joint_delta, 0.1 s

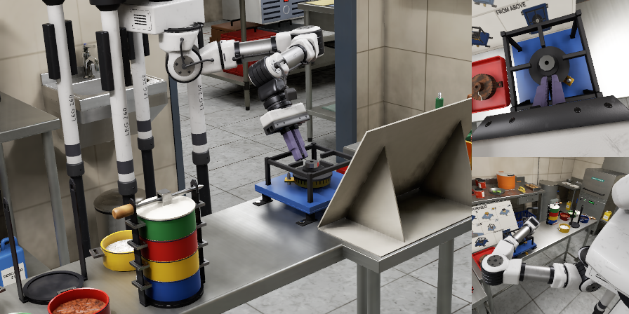R joints -47 96 87 122 115 75 -69, 759 -122 111, 55 -10 -83, -18 -98 1, 8. Torso joints 678. Camera 1888 -1534 760, -65 68 -34, 74 67 -5

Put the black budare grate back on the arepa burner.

R500500501500501500500526
